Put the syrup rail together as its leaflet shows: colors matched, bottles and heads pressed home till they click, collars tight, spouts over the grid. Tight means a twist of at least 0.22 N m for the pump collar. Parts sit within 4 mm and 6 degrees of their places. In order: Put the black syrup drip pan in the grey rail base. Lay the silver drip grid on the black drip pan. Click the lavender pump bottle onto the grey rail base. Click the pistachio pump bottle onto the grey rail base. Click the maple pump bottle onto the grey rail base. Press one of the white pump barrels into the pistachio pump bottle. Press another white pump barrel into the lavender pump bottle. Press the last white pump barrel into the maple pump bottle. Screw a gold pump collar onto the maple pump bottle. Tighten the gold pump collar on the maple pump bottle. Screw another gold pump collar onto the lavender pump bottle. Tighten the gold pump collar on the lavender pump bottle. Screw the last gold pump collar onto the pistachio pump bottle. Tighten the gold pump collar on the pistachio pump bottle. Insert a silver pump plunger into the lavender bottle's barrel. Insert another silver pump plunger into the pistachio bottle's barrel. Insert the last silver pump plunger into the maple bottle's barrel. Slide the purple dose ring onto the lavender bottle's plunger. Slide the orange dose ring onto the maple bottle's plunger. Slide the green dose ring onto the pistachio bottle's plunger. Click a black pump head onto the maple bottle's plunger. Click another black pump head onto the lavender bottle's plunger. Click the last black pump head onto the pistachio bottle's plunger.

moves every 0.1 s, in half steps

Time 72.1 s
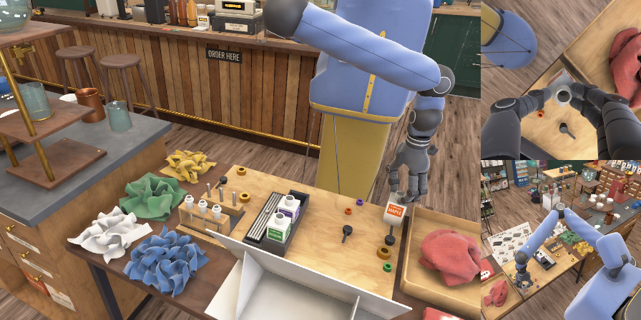C533 R623669455500600500527501404031t500473676i515527678m485527678e528541482

Rt500504500i500496500m500496500
Rt500505500i500496500m500496500
Ri500496500m500495500
Rt500504500i500496500
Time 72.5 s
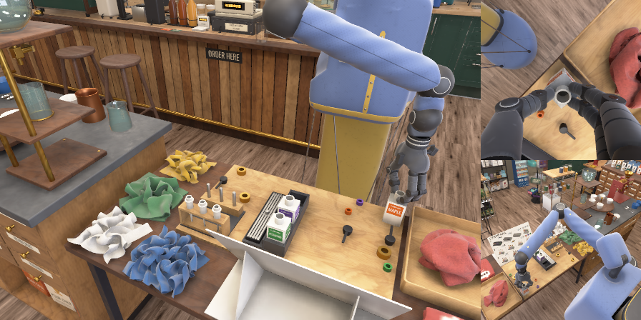C533 R623669455500600500527500404021t500478677i515522678m485522678e528541482

Rt500505500i500496500m500500501
Rt500505498i500497499m500496499
Rt500516493i500488495m500486495
Rt500526487i500479491m500477490
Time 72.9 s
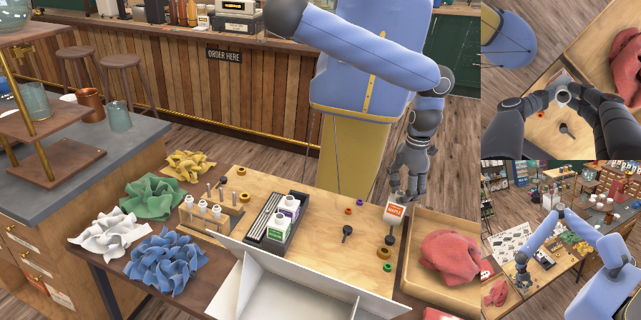C533 R623670455500600500527500404017t500481676i515521677m485521678e528541482

Rt500528485i500477490m500476489
R500494500t500528486i500477491m500476490
R498476500
R491458504m500476490
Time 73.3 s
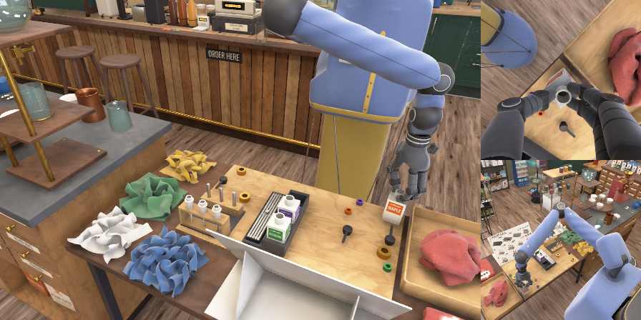C533 R622667455500600500527500404016t500482675i515520677m485520677e527540482

R463454509498500502500
R433458514499498504500
R404466520499496504500e426464542
R388472523497496507500e416464550
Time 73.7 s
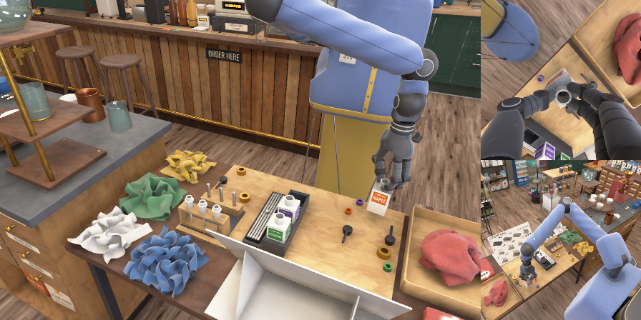C533 R606659458497600499528499404016t500482675i515520677m485520677e516533489

R380476524497496507500e412470555
R383478526499496506500e417478556
R384474523499496508500e416476560
R387476525498496509500e420476563
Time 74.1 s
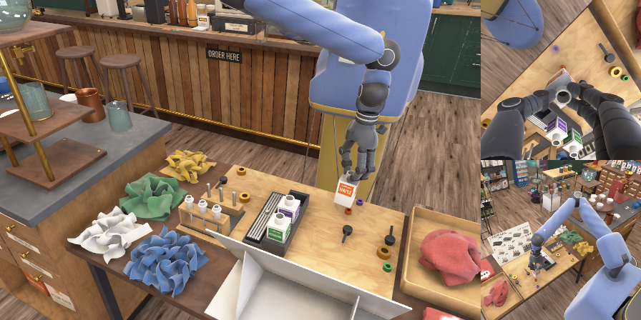C533 R581654463493600496531499405016t500482675i515520677m485520677e497527501

R384476523498496509500e421476569
R382476524499496508500e428472572
R386480523499496508500e447450575
R398488521497496507500e456452571
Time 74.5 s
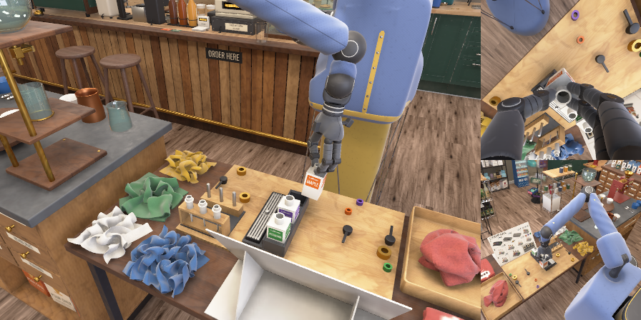C533 R556651467488599494534498406016t500482675i515520677m485520677e483519517

R426504516e460484550
R453522511501500504500
R476526504501500504500
R494520501
